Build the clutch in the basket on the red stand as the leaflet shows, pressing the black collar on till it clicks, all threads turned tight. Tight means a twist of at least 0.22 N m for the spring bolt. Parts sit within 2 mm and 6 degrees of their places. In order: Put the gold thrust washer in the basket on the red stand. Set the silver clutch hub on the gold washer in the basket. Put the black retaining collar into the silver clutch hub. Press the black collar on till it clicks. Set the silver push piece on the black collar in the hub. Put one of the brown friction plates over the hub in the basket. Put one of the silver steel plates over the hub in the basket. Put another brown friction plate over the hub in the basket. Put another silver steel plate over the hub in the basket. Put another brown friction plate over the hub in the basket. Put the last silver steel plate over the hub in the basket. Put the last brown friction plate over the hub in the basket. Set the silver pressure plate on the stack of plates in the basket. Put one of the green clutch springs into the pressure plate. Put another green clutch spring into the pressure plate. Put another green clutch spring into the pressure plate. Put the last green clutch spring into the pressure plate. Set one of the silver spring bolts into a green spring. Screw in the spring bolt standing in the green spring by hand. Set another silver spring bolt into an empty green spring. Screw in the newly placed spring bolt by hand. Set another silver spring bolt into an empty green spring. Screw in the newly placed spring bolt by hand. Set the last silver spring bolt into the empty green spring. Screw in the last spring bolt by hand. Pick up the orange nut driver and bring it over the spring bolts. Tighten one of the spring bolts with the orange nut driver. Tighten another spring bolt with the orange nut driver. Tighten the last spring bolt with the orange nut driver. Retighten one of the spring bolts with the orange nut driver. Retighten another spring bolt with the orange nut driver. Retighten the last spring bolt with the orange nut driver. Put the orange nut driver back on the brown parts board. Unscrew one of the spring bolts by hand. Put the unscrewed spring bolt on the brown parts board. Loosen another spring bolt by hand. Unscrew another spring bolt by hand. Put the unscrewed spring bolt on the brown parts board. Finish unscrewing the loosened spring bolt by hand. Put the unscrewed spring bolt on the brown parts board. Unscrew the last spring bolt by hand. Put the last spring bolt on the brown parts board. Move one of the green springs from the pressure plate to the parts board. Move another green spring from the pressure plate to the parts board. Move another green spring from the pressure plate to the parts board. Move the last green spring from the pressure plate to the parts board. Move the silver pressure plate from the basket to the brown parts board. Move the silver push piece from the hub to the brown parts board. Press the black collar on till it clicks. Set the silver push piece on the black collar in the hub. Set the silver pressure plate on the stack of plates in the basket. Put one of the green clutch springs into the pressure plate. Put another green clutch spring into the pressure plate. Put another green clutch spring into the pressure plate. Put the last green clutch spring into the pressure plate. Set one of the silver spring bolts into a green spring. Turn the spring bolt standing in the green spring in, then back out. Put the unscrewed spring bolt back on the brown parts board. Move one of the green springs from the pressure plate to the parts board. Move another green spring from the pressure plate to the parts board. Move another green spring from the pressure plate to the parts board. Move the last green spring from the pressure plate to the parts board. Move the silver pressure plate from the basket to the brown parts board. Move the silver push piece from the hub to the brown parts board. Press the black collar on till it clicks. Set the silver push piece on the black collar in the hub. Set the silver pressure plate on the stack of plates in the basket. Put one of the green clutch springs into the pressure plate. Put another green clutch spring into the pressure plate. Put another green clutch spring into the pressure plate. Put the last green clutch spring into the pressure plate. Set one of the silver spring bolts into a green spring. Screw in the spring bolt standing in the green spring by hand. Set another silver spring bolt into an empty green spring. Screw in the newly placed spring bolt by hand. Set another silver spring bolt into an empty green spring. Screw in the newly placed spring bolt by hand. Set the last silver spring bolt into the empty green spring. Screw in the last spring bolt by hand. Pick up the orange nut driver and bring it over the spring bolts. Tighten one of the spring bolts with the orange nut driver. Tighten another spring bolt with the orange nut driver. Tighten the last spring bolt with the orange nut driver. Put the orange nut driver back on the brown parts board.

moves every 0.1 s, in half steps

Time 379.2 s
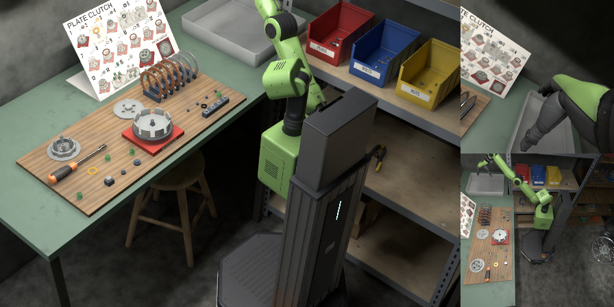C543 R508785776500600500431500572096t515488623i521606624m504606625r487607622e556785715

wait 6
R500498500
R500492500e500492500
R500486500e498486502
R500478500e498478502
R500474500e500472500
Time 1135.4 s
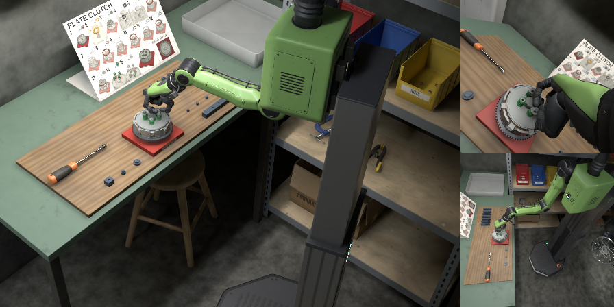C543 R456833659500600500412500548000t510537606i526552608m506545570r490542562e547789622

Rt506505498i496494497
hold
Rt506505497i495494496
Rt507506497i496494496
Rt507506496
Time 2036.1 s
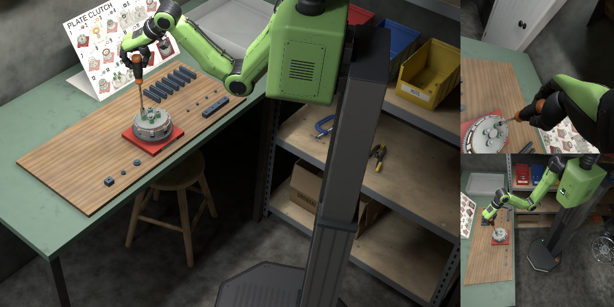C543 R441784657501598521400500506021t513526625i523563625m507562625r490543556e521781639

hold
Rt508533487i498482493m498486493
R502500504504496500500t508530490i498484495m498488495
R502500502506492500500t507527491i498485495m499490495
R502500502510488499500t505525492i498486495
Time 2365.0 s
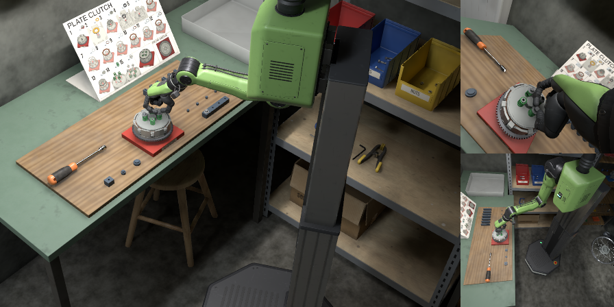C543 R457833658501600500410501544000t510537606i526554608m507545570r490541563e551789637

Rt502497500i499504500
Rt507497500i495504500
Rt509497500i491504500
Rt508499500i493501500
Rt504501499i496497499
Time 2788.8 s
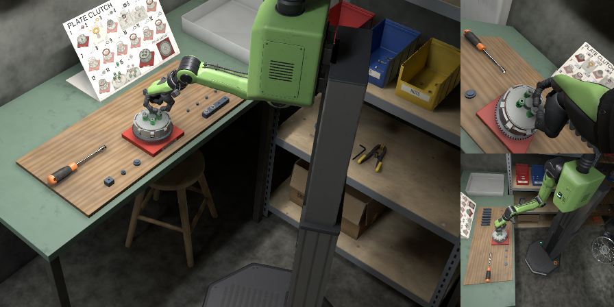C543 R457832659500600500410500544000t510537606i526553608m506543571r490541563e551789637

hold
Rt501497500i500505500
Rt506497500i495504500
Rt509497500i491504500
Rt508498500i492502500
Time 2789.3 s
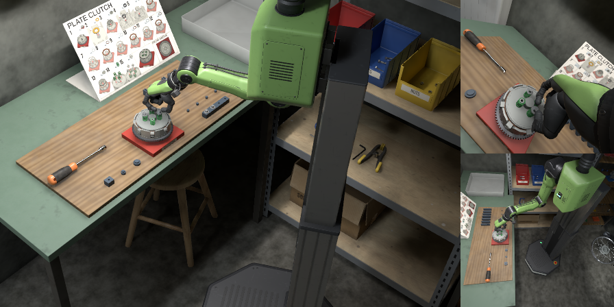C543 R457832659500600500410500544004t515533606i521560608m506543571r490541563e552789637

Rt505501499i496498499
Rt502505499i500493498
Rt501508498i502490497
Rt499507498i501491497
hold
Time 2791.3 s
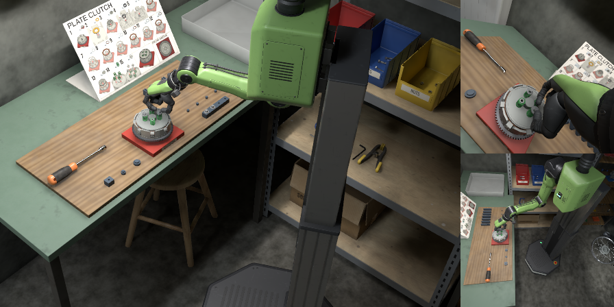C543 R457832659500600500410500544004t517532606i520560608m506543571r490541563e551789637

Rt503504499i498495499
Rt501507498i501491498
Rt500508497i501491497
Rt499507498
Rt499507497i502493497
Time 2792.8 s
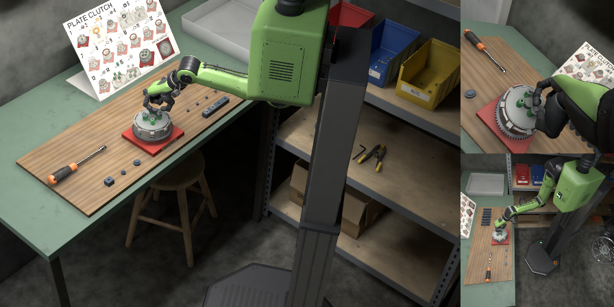C543 R457832659500600500410500544000t509536606i527555608m506543571r490541563e551789637

Rt501497500i499505500
Rt507497500i494504500
Rt510497500i492503500
Rt508499500i493501500
Rt504502499i497497499
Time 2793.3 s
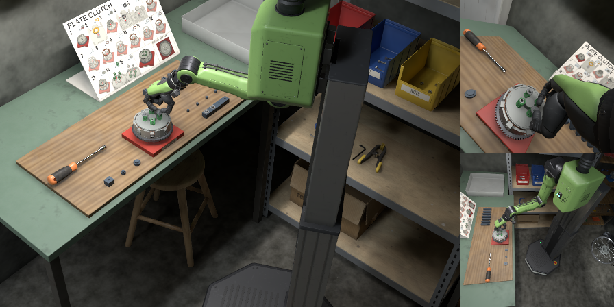C543 R457832659500600500410500544004t518533606i519560608m506543571r490541563e552789637

Rt501505498i500493498
Rt500508498i501490498
Rt499507498i501492498
Rt499507498
Rt499507497i502493496
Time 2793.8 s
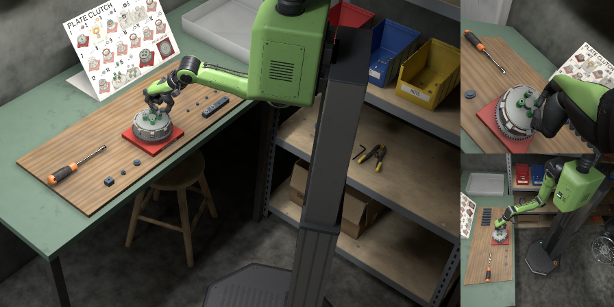C543 R457831658500600500410500544000t517535607i519556609m506543571r490541563e551789637

Rt499507496
Rt499508496i502492496
Rt499508497
Rt499508497i502492497
Rt499509497
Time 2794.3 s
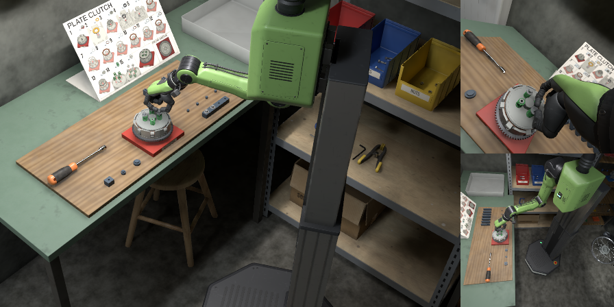C543 R457832659500600500410500544000t514536607i524554609m506543571r490541563e551789637

hold
Rt496501499i501500499
Rt495498499i502503499
hold
Rt500497500i501504500
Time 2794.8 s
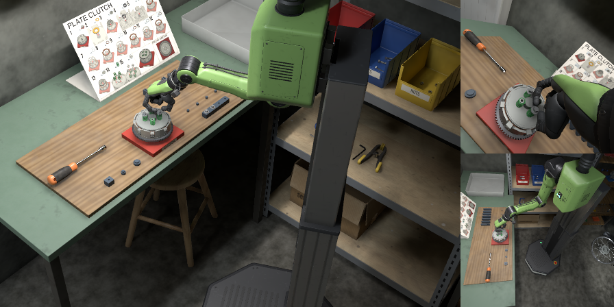C543 R457832659500600500410500544000t508535606i527556608m506543571r490541563e551789637

Rt505497500i496504500
Rt509497500i492504500
Rt509498500i492503500
Rt506501500i496499500
Rt503504499i499494499
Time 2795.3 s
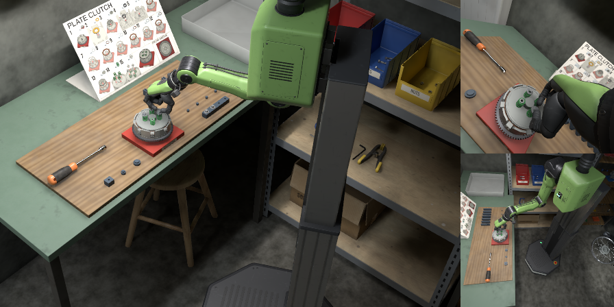C543 R457832659500600500410500544003t518533606i519559608m506543571r490541563e552789637

Rt501507498i501490498
Rt499507498i501491497
hold
Rt499507497
Rt499507497i502493496
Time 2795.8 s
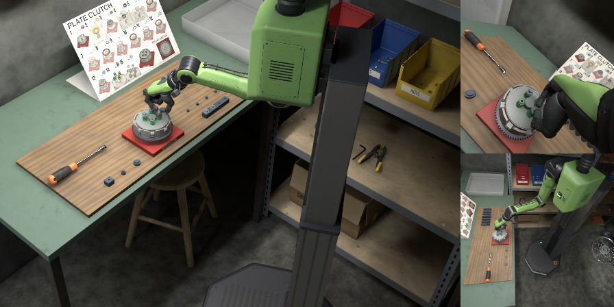C543 R457832659500600500410500544000t517535606i519555608m506543571r490541563e551789637

Rt499507497
Rt498508497i502493497
Ri502492497
Rt499509497
Ri501492496
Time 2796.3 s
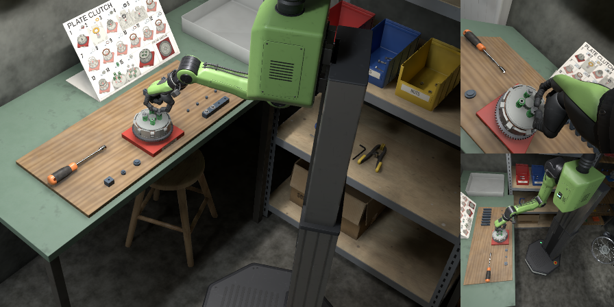C543 R457832659500600500410500544000t513536607i523554609m506543571r490541563e551789637

Rt497502499i502498499
Rt496499499i503501499
Rt496498499i503503500
Rt498497500i502504500
Rt503497500i498504500
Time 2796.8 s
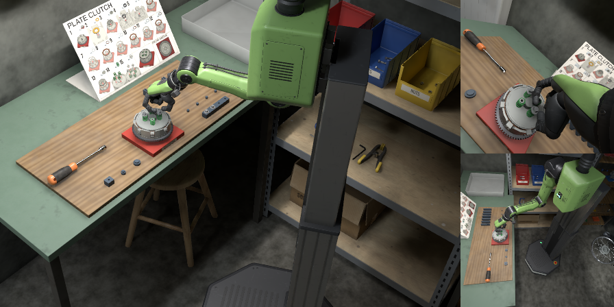C543 R457832659500600500410500544000t509535606i528557608m506543571r490541563e551789637

Rt507497500i493504500
Rt509498500i491503500
Ri494501500
Rt504503499i498496499
Rt501506498i500492498
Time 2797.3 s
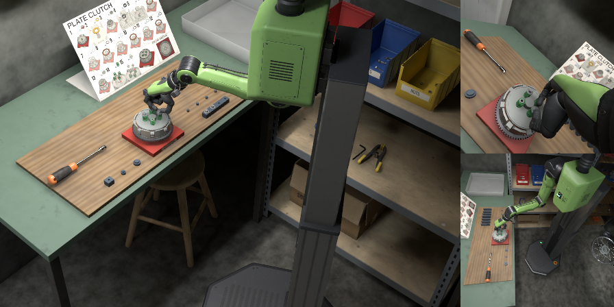C543 R457832659500600500410500544001t518534606i519558608m506543571r490541563e551789637

Rt501508497i501490497
Rt499506498
hold
Rt499507497
Rt499507497i502493496
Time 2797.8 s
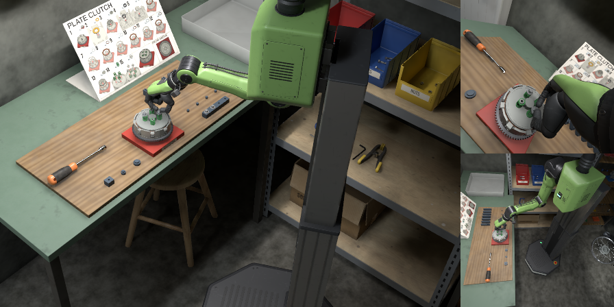C543 R457832658500600500410500544000t517535606i519556609m506543571r490541563e551789637

hold
Ri502493496
Rt499507497
hold
hold
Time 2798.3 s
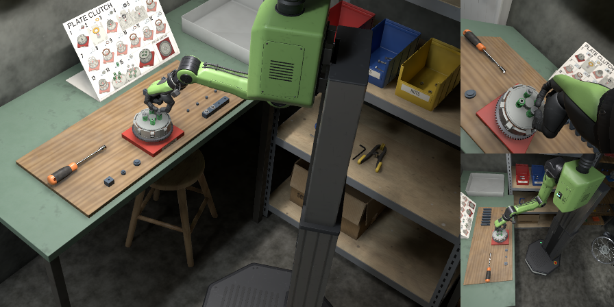C543 R457832659500600500410500544000t515536607i521555608m506543571r490541563e551789637

Rt499499500i502501500
Rt498498499i503504500
Rt498497499
Rt501497500i500504500
Rt504498500i497502500
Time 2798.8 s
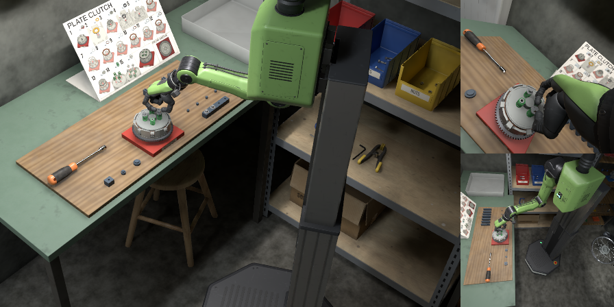C543 R457832659500600500410500544003t514533606i523559608m506543571r490541563e551789637

Rt505499500i495501500
Rt504500500
Rt502502499i498497499
Rt501505499i500493498
Rt500508498i501490497
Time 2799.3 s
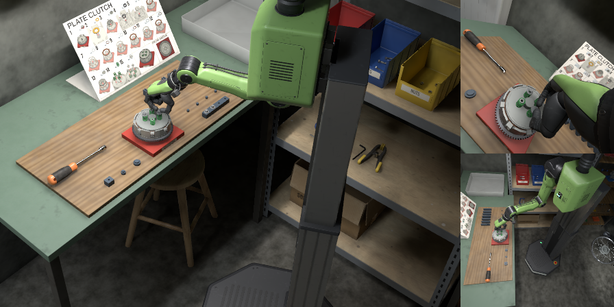C543 R457832659500600500410500544000t519535605i519556607m506543571r490541563e551789637

Rt499507498
hold
Ri501493497
Rt499506497
hold
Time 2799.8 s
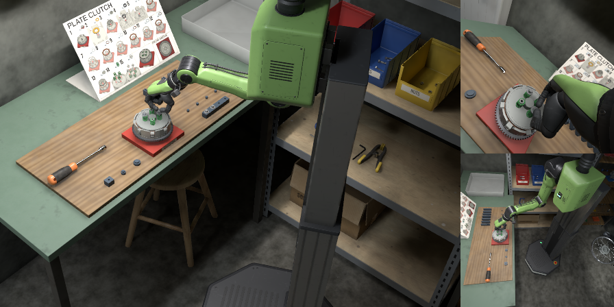C543 R457832659500600500410500544000t518535606i519555608m506543571r490541563e551789637

hold
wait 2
Ri502493497
Rt499499500i501501500
Ri501504500
Rt500497499i501505499
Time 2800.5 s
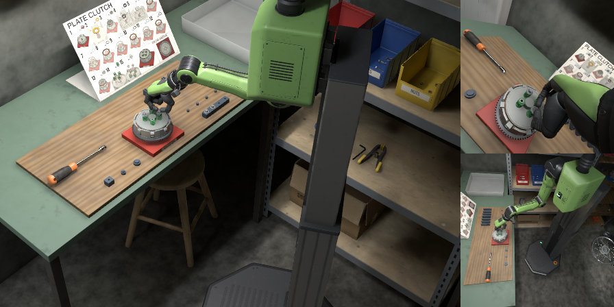C543 R457832659500600500410500544000t516535606i520556608m506543571r490541563e552789637

Ri500504500
Rt501498500i499502500
Rt502499500i498501500
hold
Rt501501500i499498500
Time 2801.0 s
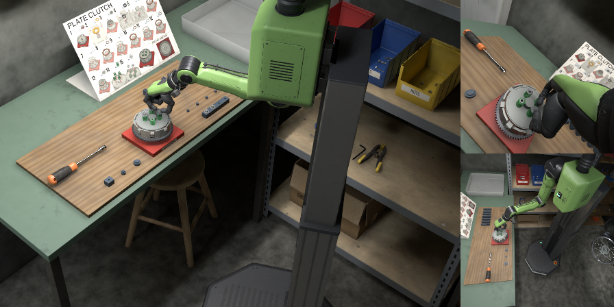C543 R457832659500600500410500544005t518532606i518560608m506543571r490541563e552789637

Rt500504499i500494499
Rt500507498i501491498
Rt500508498i501491497
Rt499506498i501493497
hold
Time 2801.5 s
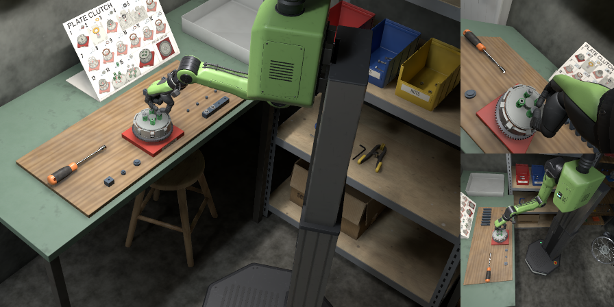C543 R457832659500600500410500544000t518535606i519556608m506543571r490541563e551789637

hold
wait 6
Rt501503498i501496498
Rt500500499i500502499
Rt500497500i501505500
hold
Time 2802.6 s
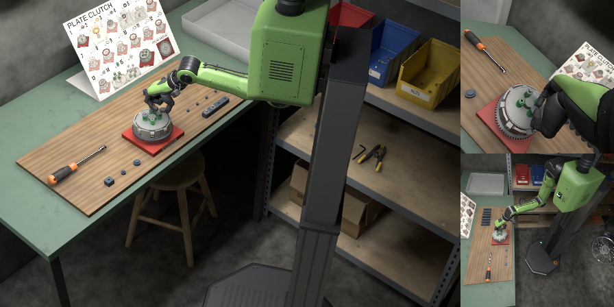C543 R457832659500600500410500544000t518535605i519557607m506543571r490541563e551789637

hold
Ri500501500
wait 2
Ri499501500m500500502r500500502
Rt500499501i499502500m500500503r500499503
Ri499502500
Rt500500501i499500500
Rt500501500
hold
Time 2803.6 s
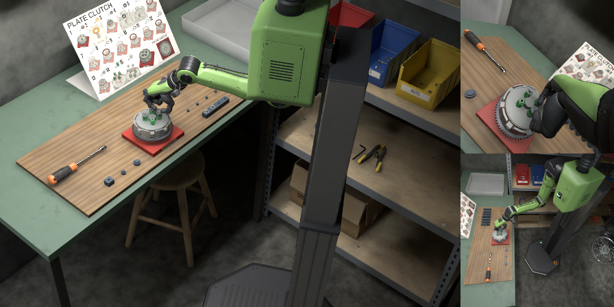C543 R457832659500600500410500544005t518533607i518562608m507543574r490540566e551789637

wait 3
R500500496500498500500
R498502494
R498502494
hold
hold
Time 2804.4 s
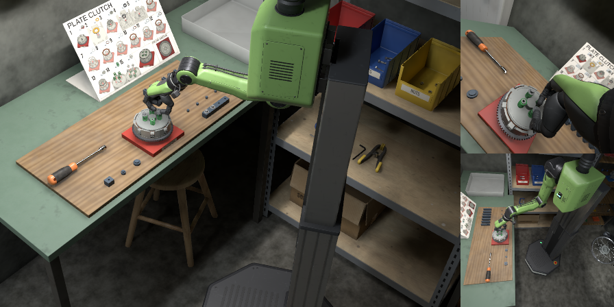C543 R456832658500600500410500543004t518533607i518562608m507543574r490540566e551789636

Rt500504500i501495500
hold
Ri501495500
Rt500500499i501495500
Rt500497499i500499499
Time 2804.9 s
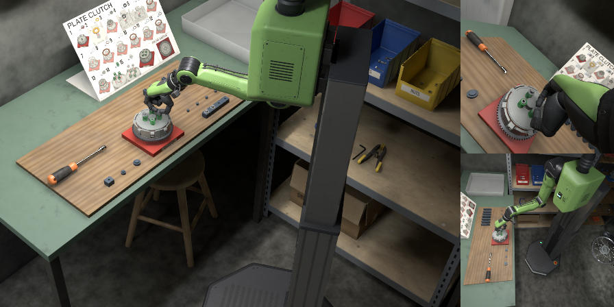C543 R456832658500600500410500544000t518535607i519556609m507543574r490540566e551789636

R500500500t500500498i500498498r500500499
Rt500503498i500496497m500500497r500500497
Rt501505498
Ri501495498m500500497r500500497
Rt500505498m500500497r500500497
